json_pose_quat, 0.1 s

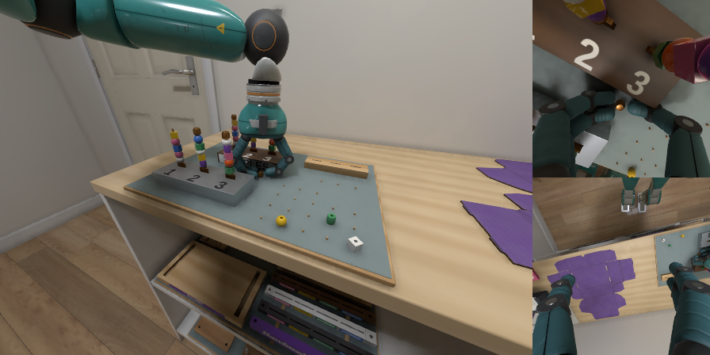R 371 -172 387, 0 0 -100, 0 100 0, 126, tips 0 -75 146, 12 74 147, -12 74 147. L 451 248 10, -3 3 -100, 59 -81 -4, 15, tips 0 17 129, 12 -15 131, -12 -15 130. Base. Head 34 29. Camera 178 51 193, 73 49 -48, 56 -83 0
{"right": {"position": [0.371, -0.172, 0.387], "rotation": [0.002, -0.001, -1.000, 0.000], "gripper": 0.126, "thumb": [0.000, -0.075, 0.146], "index": [0.012, 0.074, 0.147], "middle": [-0.012, 0.074, 0.147]}, "left": {"position": [0.451, 0.248, 0.010], "rotation": [0.019, -0.951, -0.309, 0.010], "gripper": 0.015, "thumb": [0.000, 0.017, 0.129], "index": [0.012, -0.015, 0.131], "middle": [-0.012, -0.015, 0.130]}, "base": [0.000, 0.000, 0.000], "head": [0.593, 0.504]}

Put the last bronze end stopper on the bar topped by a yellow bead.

{"right": {"position": [0.371, -0.172, 0.388]}, "left": {"position": [0.451, 0.248, 0.007], "rotation": [0.018, -0.951, -0.309, 0.009]}}
